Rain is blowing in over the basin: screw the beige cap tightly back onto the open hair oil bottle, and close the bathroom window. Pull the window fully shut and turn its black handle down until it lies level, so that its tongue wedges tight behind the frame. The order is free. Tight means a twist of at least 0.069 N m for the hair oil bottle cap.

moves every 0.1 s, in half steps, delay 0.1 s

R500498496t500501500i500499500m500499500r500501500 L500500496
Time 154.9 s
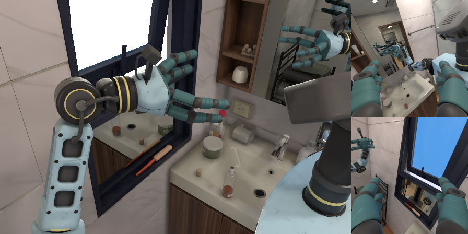C533 R584569451400507496494479598112t519434631i519566631m481566631r481434631e632639437 L514560371591507542538531413112t519566631i519434631m481434631r481566631e458624313

R484502499t500512500i500488500m500488500r500512500
R456506507
R421512516493506504500t500511500i500489500m500489500r500511500
R388514527480516510500t500511499i500490499m500490499r500510499
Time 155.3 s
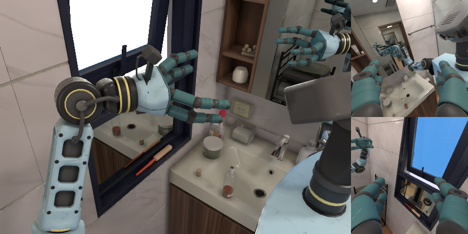C533 R580569452400507496494479598094t519445631i519556632m481556632r481444632e631639437 L514560371591507542538531413112t519566631i519434631m481434631r481566631e458624313

R365518532467526515500t500511500i500490500m500490500r500511500
R354518535460532519500t500511500i500489500m500489500r500511500
R349520535457538518500t500512500i500489500m500489500r500511500
R348520534456540519500t500512500i500489500m500489500r500511500
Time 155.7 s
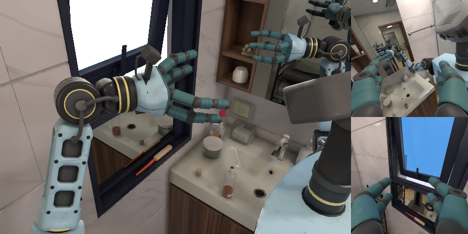C533 R558572459400501509509497600070t519458631i519544631m481544631r481456631e629644436 L514560371591507542538530413112t519566631i519434631m481434631r481566631e458624313

R348520532458540515500t500512500i500489500m500489500r500511500
R346520528460540514500t500505500i500489500m500489500r500511500e505430531
R345522527466540509500t500504500i500495500m500495500r500505500e477418546
R347524526471540504500i500495500m500495500r500505500e413442554
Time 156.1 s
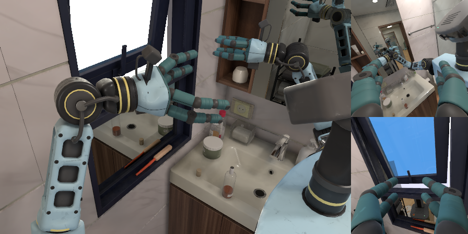C533 R533575466405499531530522593046t519470631i519532632m481532632r481468632e631638438 L514560371591507542538531413112t519566631i519434631m481434631r481566631e458624313

R346524524477540499500t500507498i500492498m500492498r500508498
R343524519486538494500t500502499i500497499m500497499r500503499
R339524511494536488500t500499500
R339524507504534482500r500498501
